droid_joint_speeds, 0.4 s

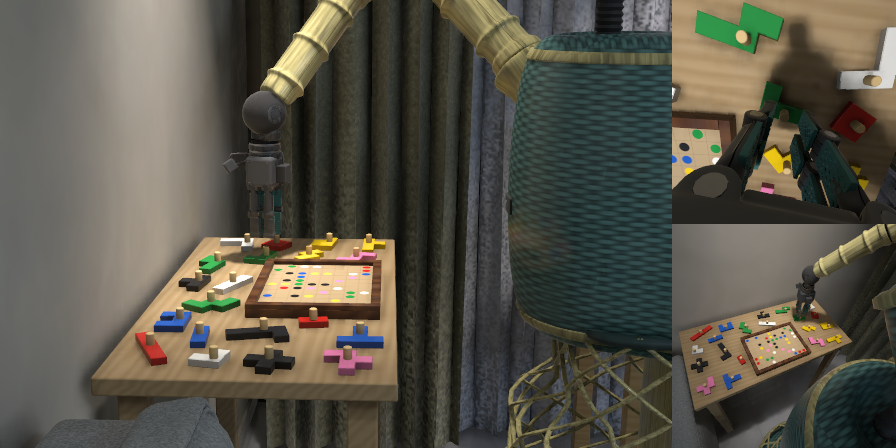R joints 144 29 15 117 -52 -42 53, 652 -270 71, 0 0 -100, -22 -97 0, 28. Torso joints 496. Camera 406 1597 502, 5 -97 -22, -100 -5 0

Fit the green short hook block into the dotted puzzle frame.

[-0.05, -0.02, -0.01, -0.01, -0.01, 0.05, 0.01, 0.75, 0.000]
